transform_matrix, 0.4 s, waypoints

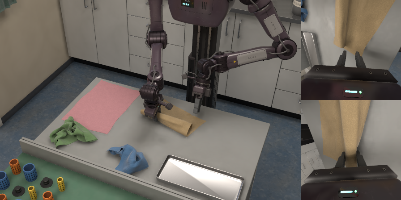R 413 -62 865, -38 0 -93, 93 -1 -38, 32. L 351 111 908, 44 0 -90, -90 0 -44, 28. Base. Camera 1699 501 2069, -71 -33 -62, -41 91 -1
right matrix: 0.008 0.927 -0.375 0.413 1.000 -0.008 0.001 -0.062 -0.003 -0.375 -0.927 0.865; gripper: 0.032
left matrix: 0.000 -0.897 0.442 0.351 -1.000 0.000 0.000 0.111 0.000 -0.442 -0.897 0.908; gripper: 0.028
base: 0.000 0.000 0.000

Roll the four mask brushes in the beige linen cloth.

right matrix: 0.007 0.927 -0.375 0.413 1.000 -0.007 0.001 -0.062 -0.002 -0.375 -0.927 0.865; gripper: 0.028
left matrix: 0.001 -0.979 0.202 0.346 -1.000 -0.001 0.001 0.127 -0.001 -0.202 -0.979 0.883; gripper: 0.020
